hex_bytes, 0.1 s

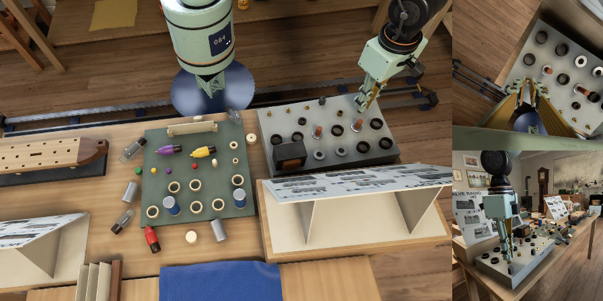R 364 776 565, 0 100 0, -86 0 -51, 12. Base. Camera 880, -7 88 47, 100 8 0

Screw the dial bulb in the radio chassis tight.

8008008007FF7E49E7FFF800800800
